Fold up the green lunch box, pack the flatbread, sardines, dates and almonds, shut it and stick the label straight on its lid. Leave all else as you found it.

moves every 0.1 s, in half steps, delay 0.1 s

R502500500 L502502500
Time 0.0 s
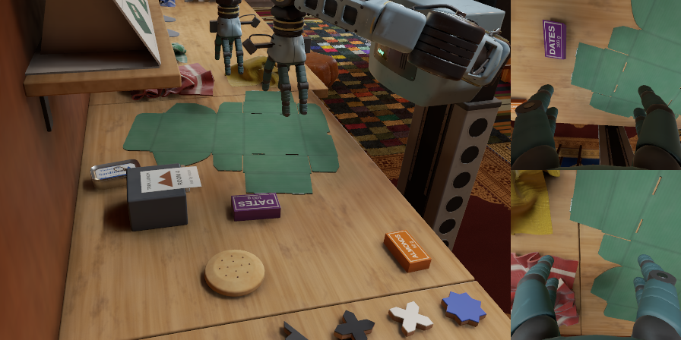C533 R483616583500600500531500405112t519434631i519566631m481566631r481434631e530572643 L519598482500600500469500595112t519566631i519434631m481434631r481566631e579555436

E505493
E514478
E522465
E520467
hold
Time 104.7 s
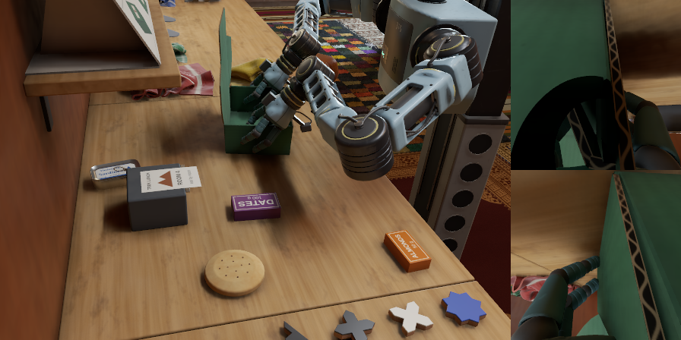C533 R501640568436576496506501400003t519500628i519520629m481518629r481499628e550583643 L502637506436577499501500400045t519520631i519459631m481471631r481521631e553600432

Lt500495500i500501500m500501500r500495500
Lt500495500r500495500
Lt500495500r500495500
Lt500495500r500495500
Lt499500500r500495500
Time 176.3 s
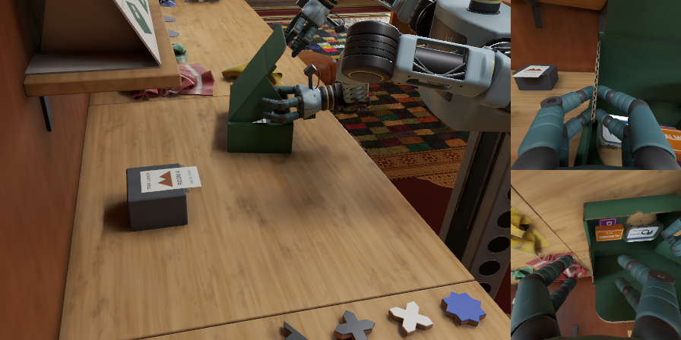C533 R527593563444582498499497400060t519462631i519538631m481537631r481462631e587566632 L510617510402513488487493599000t519506628i519494627m481492629r481504627e554565456

R511434470539438481500e459456465
R501440468539434481500e457454459
R497444468537432481500
R493446468535432481500
R487450464531430481500
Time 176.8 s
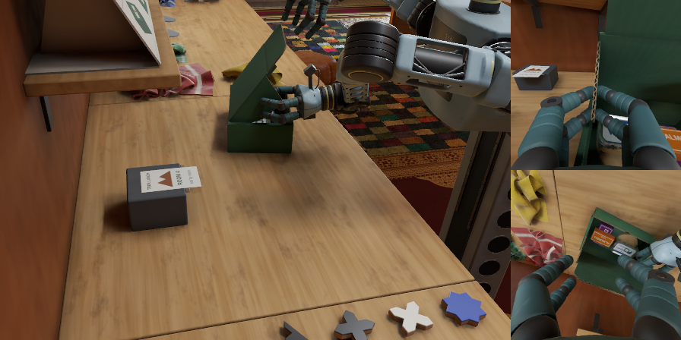C533 R529579557457590499545520413060t519462631i519538631m481537631r481462631e579557625 L510617510402513488487493599000t519506628i519494627m481492629r481504627e554565456

R477458457529430483500
R460468445527428483500
R440480432527428483500e443474414 Lt500486493i500531475m500527484r500471477
R422492422525426483500e439478398
R410502415520426485500e441484386
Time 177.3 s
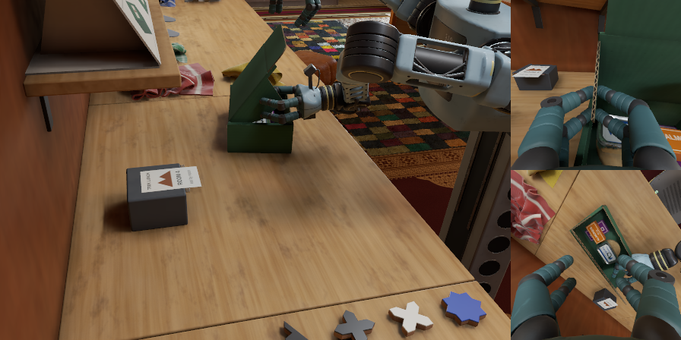C533 R521572546471596499585525454060t519462631i519538631m481537631r481462631e568551611 L510617510402513488487493599000t519506628i519494627m481492629r481504627e554565456

R405508411518426485500e446490374
R416520421514434486500
R446544444510454492500
R481562471504474494500
R512562490500488492500
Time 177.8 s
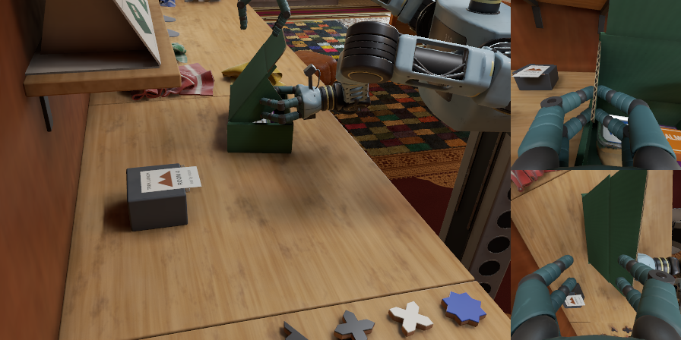C533 R505576529484599500599516501060t519462631i519538631m481537631r481462631e557549587 L510617510402513488487493599000t519507628i519494627m481492630r481504627e554565456

R532552499500496490500
R540548501500500490500
R540550503500500490500
R536556501
R528562501500500498500m500503500e501522526
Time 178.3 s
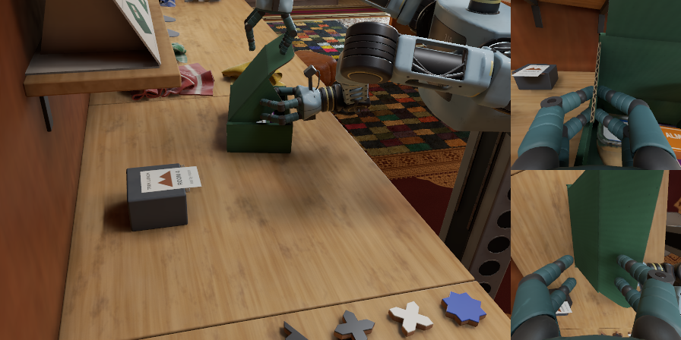C533 R511587529491600499599509504057t519462631i519536630m481535630r481462631e556555590 L510618510401513488487493599000t519507628i519494627m481491630r481504627e554565456

R520566501500500506500i500504501m500504501 L502498500500500500500
R514560500500500510500m500505501 L502498500
R510540500500500510500i500505501m500506501 Lt500487494i500530476m500525485r500472477
Ri500505500 Lt500493498i500524484m500517492r500478485
Ri500504501m500501500 Lt500492497i500525483m500518491r500477484
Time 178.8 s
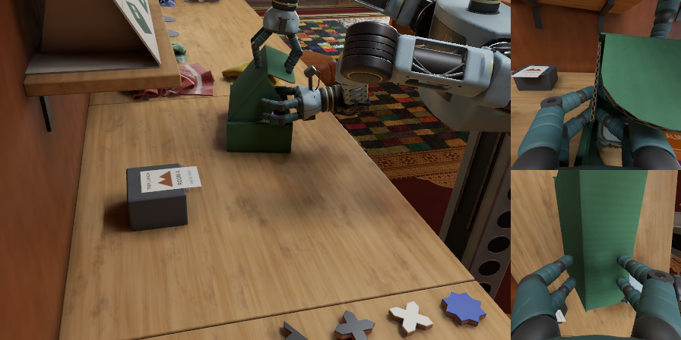C533 R514597529487599500599513504059t519462631i519537631m481539631r481462631e556559595 L509617510401512488488493599000t519507629i519494627m481491630r481504627e554565456

Rm500499499 Lt500489495i500527479m500522488r500475480
Ri500503501m500498500 Lt500486493i500530476m500526485r500472477
Lt500487493i500527479m500524486r500474480
Ri500501500m500499500 Lt500495498i500513493m500510495r500488493
Lt500501500i500499500m500499500r500501500
Lt500503500i500497500m500497500r500503500
Rm500499500 Lt500505500i500496500m500496500r500505500
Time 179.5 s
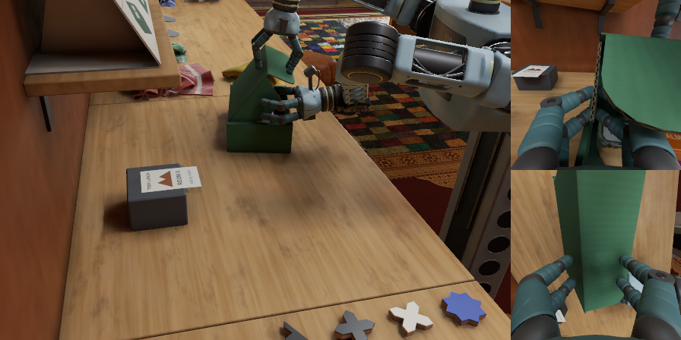C533 R514597529487599500599513504062t519462631i519540631m481539631r481462631e556559596 L510617510401512488487493599000t519508629i519493628m481490630r481505627e554565456

Ri500499500 Li500497500m500497500
Ri500499500 Lm500498500
Lm500499499
hold
Ri500498500 L526498503e503488518
